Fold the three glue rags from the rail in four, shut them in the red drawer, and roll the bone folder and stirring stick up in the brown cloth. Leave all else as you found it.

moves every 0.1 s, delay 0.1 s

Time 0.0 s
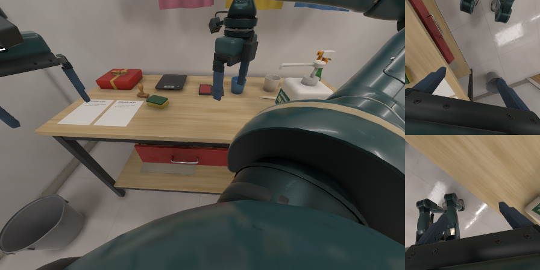C545 R522547343500600500567500574110e590500314 L423542311500600501434500425110e412499238 E451545

hold
E500490
E501465
E501431
E502400
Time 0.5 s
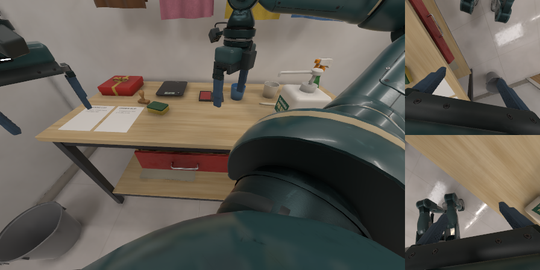C538 R522549342500600500567500574110e591503313 L423544310500600501433500425110e412502237 E452538

E502382
E502384
E501405
E501439
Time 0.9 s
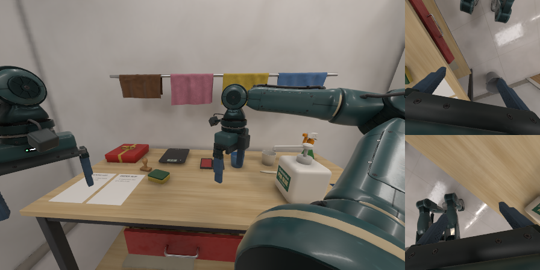C511 R523559340500600500568500574110e591513311 L424555309500600501433500426110e412512236 E452511

hold
hold
hold
hold
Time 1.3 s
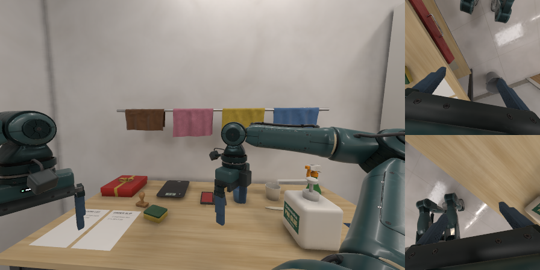C505 R523562340500600500568500574110e591516311 L424557309500600501433500426110e412515236 E452505

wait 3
R500497500 L500497500
R500492500e500492500 L500492500e500492500
R500486500e500485500 L500486500e500485500
R500482500e500480500 L500481500e499480500
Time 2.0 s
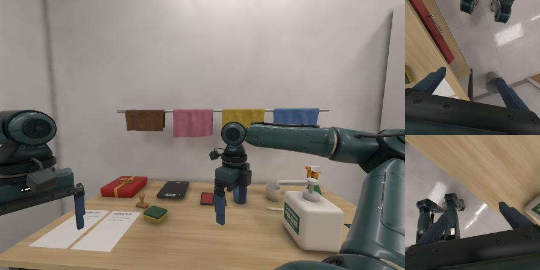C505 R523561340500600500568500574110e591515311 L424557309500600501433500426110e412514236 E452505

R500478500e500479500 L500477500e500479500
R500472500e499477499 L500473500e502477500
R500476500e499478500 L500476500e501478500
R500478500e500478500 L500478500e500478500
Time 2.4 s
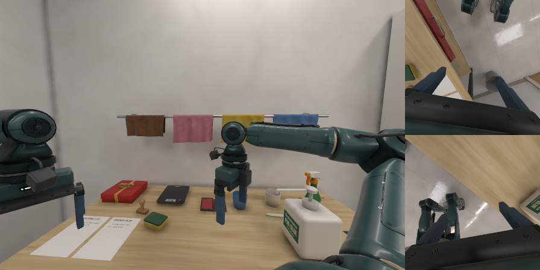C505 R523560340500600500568500574110e591514311 L424555309500600501433501426110e413513236 E452505

R500479500e500478500 L500479500e500478500
R500477500e500478500 L500478500e500478500
R500478500e500478500 L500478500e500478500
R500478500e500478500 L500478500e500478500
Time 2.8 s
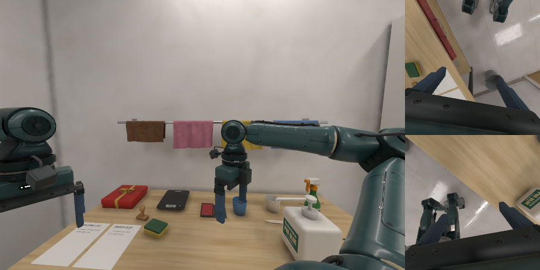C505 R523560340500600500568500574110e591514311 L424556309500600501433500426110e413513236 E452505

R500480500e500479500 L500479500e500479500
R500479500e500479500 L500479500e500479500
R500478500e500479500 L500479500e500479500
R500479500e500479500 L500480500e500479500
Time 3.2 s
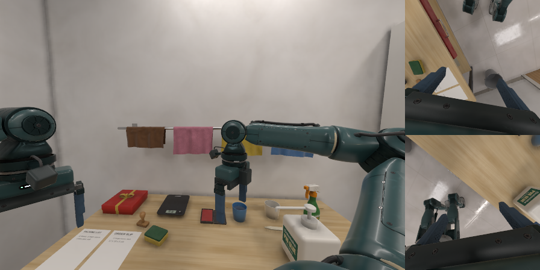C505 R523560340500600500568500574110e591514311 L424556309500600501433500426110e413513236 E452505

R500481500e500480500 L500480500e500480500
R500481500e500480500 L500480500e500480500
R500480500e500480500 L500480500e500480500
R500480500e500480500 L500480500e500480500
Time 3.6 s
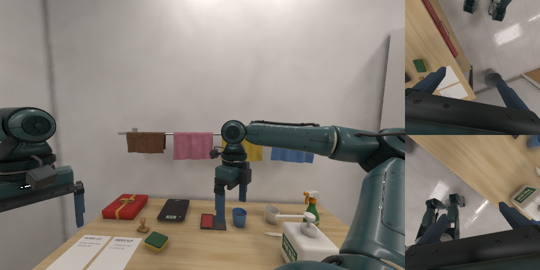C505 R523560340500600500568500574110e591514311 L424556309500600501433500426110e413513236 E452505

R500480500e500480500 L500480500e500480500
R500480500e500480500 L500480500e500480500
R500482500e501481501 L501483500e499480500
R500487500e501483501 L501487500e497482500
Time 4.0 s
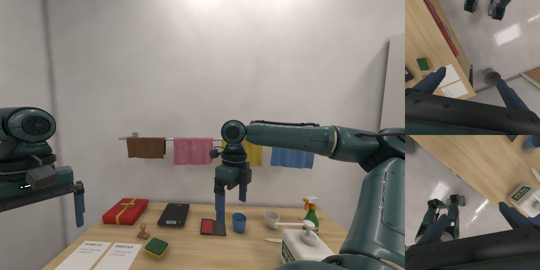C505 R523560340500600500568500574110e591514311 L424556309500600501433500426110e413513236 E452505

R500493500e501489501 L500493500e498489500
hold
hold
hold
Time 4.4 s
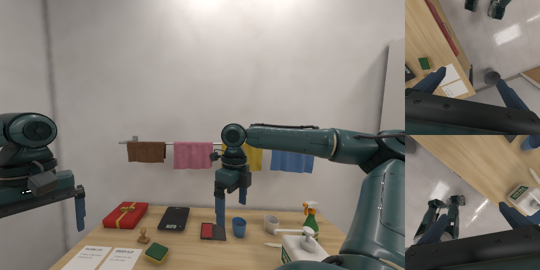C505 R523562340500600500568500574110e591516311 L424558309500600500433500426110e412515236 E452505

hold
hold
B500500498
B500500491
B500500480
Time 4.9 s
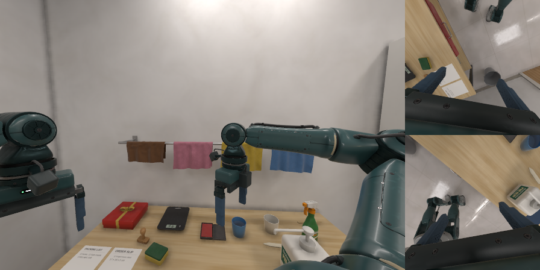C505 R523562340500600500568500574110e591516311 L424558309500600501433500426110e412515236 E452505

B500500469
B500500458
B500500449
B500500441
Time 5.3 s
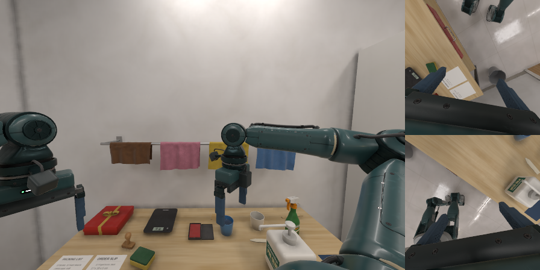C505 R523562340500600500568500574110e591516311 L424558309500600500433500426110e412515236 E452505

B500500434
B500500428
B500500423
B500500419
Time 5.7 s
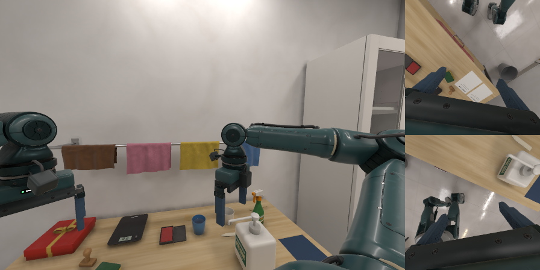C505 R523562340500600500568500574110e591516311 L424558309500600500433500426110e412515236 E452505

B500500417
B500500417
B500500418
B500500420
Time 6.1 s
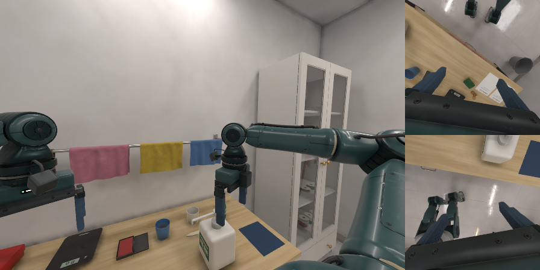C505 R523562340500600500568500574110e591516311 L424558309500600500433500426110e412515236 E452505

B500500424
B500500429
B500500436
B500500444
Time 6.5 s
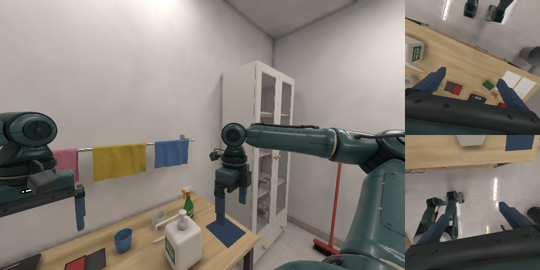C505 R523562340500600500568500574110e591516311 L424557309500600500433500426110e412515236 E452505

B500500453
B500500462
B500500472
B500500482
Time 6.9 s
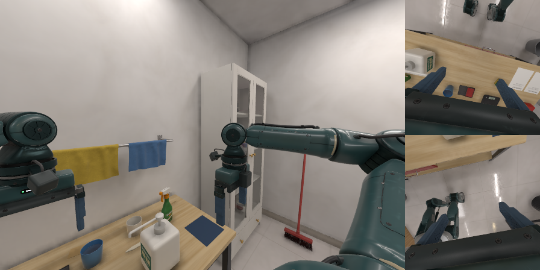C505 R523562340500600500568500574110e591516311 L424557309500600500433500426110e412515236 E452505

hold
hold
hold
hold
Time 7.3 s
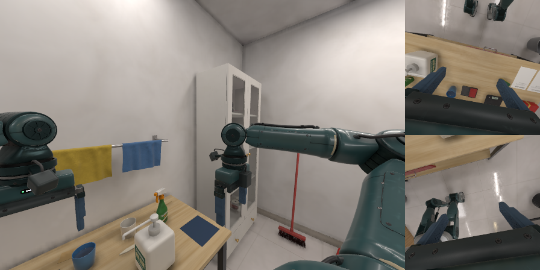C505 R523562340500600500568500574110e591516311 L424557309500600500433500426110e412515236 E452505

hold
E503502
E520510
E549524
E584541
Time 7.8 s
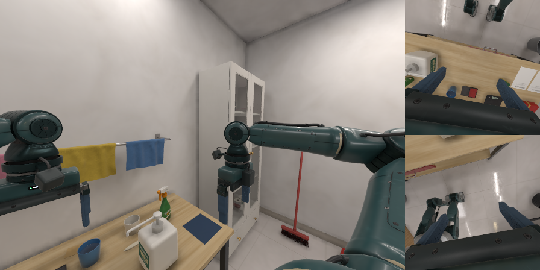C507 R530561339500600500573500569110e597515305 L430557314500600501428500431110e413514242 E456507

E613555
E630562
E629561
E611553
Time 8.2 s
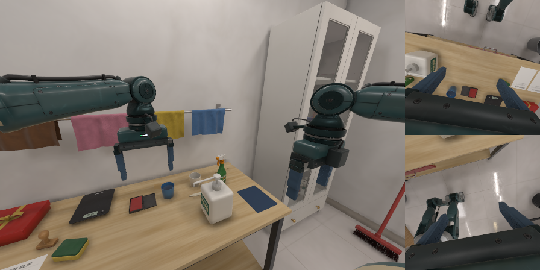C521 R580556311500600500597500526110e622510250 L480551338500600500404500473110e431509282 E484520

E578538
hold
hold
hold
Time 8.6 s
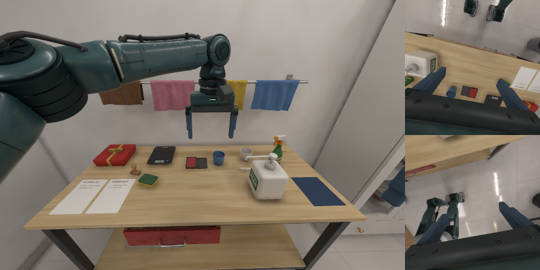C528 R599553288500600500600500500110e624507217 L510548340500600500400500500110e447506299 E500528

hold
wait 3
E500508
E500532
E500564
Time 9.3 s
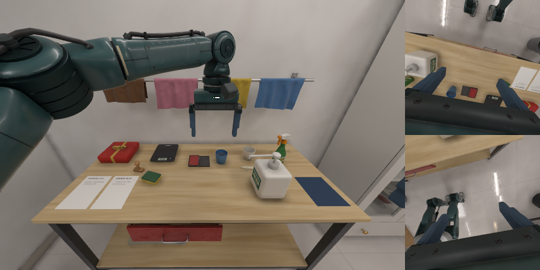C529 R599552287500600500600500499110e624506217 L510548340500600500400500500110e448505299 E500529

E500594
E500608
E500602
E500577
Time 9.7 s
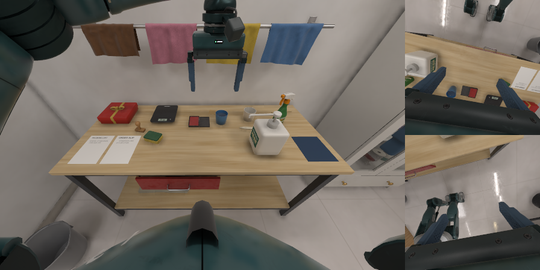C550 R600545290500600500600500499110e624499220 L510540343500600500400500500110e448498303 E500550

hold
hold
hold
hold
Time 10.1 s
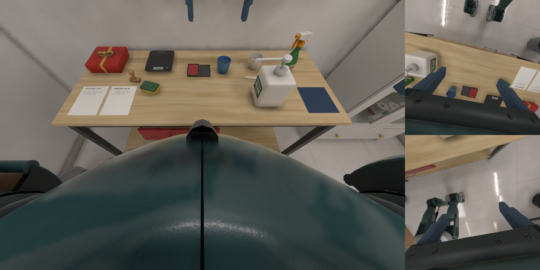C562 R600541293500600500600500499110e624495223 L510537346500600500400500501110e448494306 E500562

hold
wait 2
R500498500 L500498500
R500492500e500492500 L500492500e500492500
R500484500e500483500 L500484500e500483500
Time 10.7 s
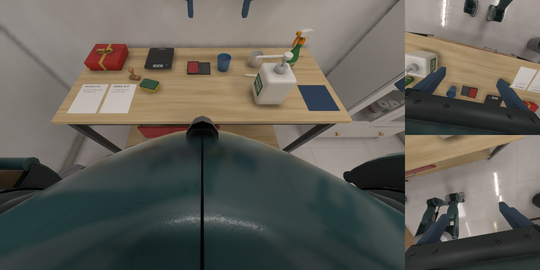C562 R600541293500600500600500499110e623494223 L510536346500600500400500501110e448493306 E500562

R500477500e500477500 L500476500e500477500
R500473500e499476500 L500472500e501476499
R500474500e499477500 L500474500e501477499
R500477500e500479500 L500478500e501479500
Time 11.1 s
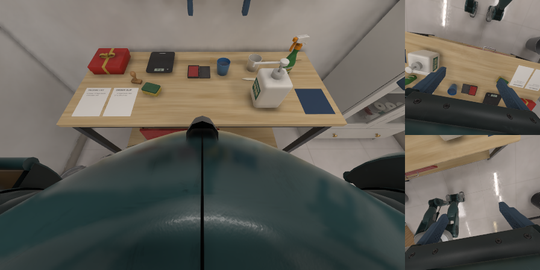C562 R600539293500600500600500499110e623493223 L510535346501600500400501501110e449492305 E500562

R500480500e500480500 L500481500e500480500
R500480500e500480500 L500481500e500480500
R500483500e501481500 L500482500e499481501
R500488500e502484500 L500488500e498483502
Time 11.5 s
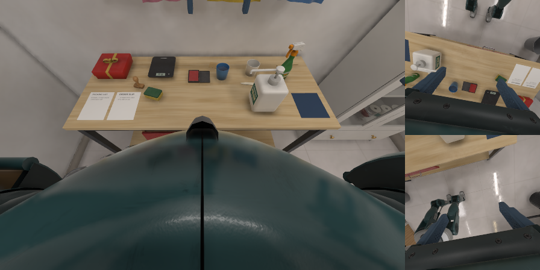C562 R600539293500600500600500499110e623493223 L510535346500600500400500501110e448492306 E500562

hold
R500500500
hold
hold
